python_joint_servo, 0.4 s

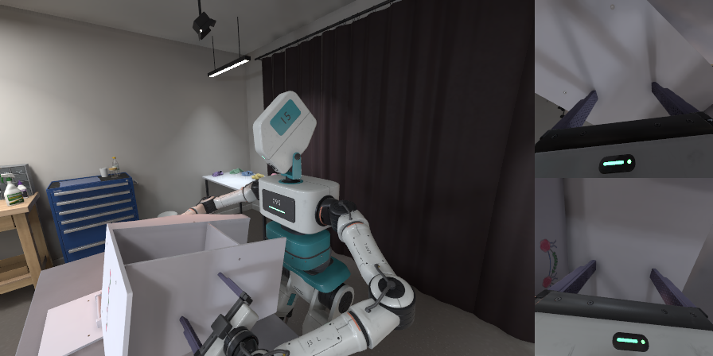R joints 61 49 -70 68 -13 75 -22, 524 -136 252, -4 100 1, 22 2 -98, 127. L joints 69 55 -84 78 -4 65 108, 516 129 254, 3 -100 -2, 84 4 -54, 127. Torso joints 315. Base. Camera 682 658 703, -58 -78 -22, -80 60 -3
right.servo_j([1.073, 0.858, -1.222, 1.195, -0.232, 1.310, -0.383])
right.gripper.move(0.127)
left.servo_j([1.210, 0.964, -1.471, 1.363, -0.073, 1.139, 1.888])
left.gripper.move(0.127)
torso.move(0.315)
base.move(0.000, 0.000, 0.000)

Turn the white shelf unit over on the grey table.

right.servo_j([1.015, 0.742, -1.271, 1.101, -0.233, 1.278, -0.309])
right.gripper.move(0.128)
left.servo_j([1.134, 0.877, -1.511, 1.245, -0.042, 1.163, 1.950])
left.gripper.move(0.128)
torso.move(0.317)
